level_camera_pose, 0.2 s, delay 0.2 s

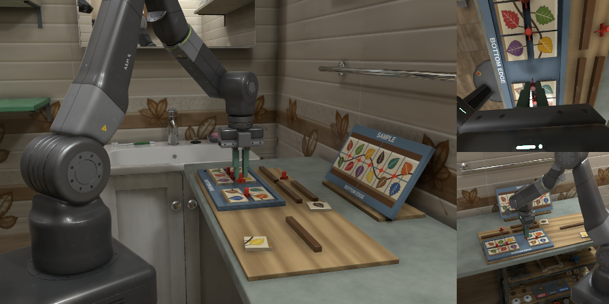R 30 299 1086, 0 100 0, 98 0 21, 11. Base. Camera 1215, 0 22 98, 100 1 0
R508575521500600500598500521011 B500500500

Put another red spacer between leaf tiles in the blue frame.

R508575521500600500598500521009
